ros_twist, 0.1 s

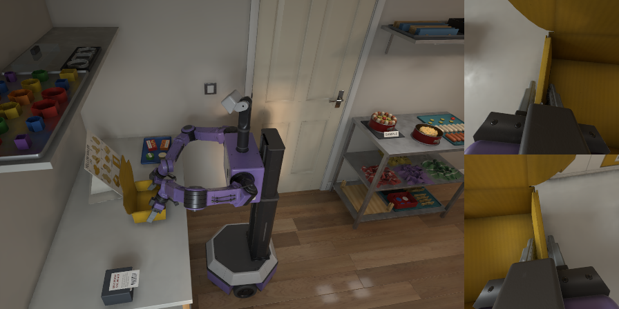R 569 -81 809, 56 -14 -82, 9 -97 23, 26. L 547 168 809, 53 24 -82, 8 -97 -23, 26. Base. Camera 286 1229 2019, -12 -79 -60, -99 12 4

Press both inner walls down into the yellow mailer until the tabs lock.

right_twist: {linear: {x: 0.003, y: -0.001, z: 0.018}, angular: {x: -0.24, y: -0.08, z: -0.01}}
right_gripper: {position: 0.036}
left_twist: {linear: {x: 0.004, y: 0.016, z: 0.016}, angular: {x: 0.24, y: -0.03, z: 0.01}}
left_gripper: {position: 0.036}
cmd_vel: {linear: {x: 0.000, y: 0.000}, angular: {z: 0.00}}
